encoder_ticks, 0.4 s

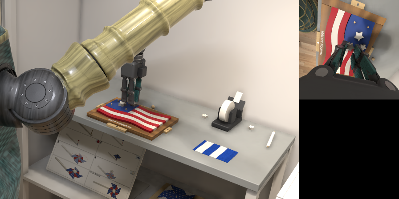R joints 138 41 22 110 -61 -52 -29, 696 -337 78, 0 0 -100, 92 -40 0, 22. Torso joints 615. Camera -892 -555 782, 91 8 -40, 13 -99 10
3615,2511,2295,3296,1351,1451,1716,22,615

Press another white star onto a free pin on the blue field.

3608,2508,2290,3298,1346,1464,1725,0,615
